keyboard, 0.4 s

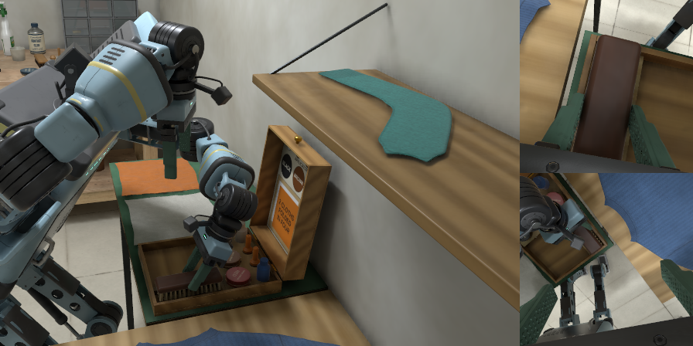R -127 400 856, 0 100 0, -7 0 -100, 110. L -112 736 935, -46 87 -18, -35 1 94, 47. Base. Camera 799, 3 44 90, 100 -6 0

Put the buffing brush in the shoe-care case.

L> a1 f8 x8
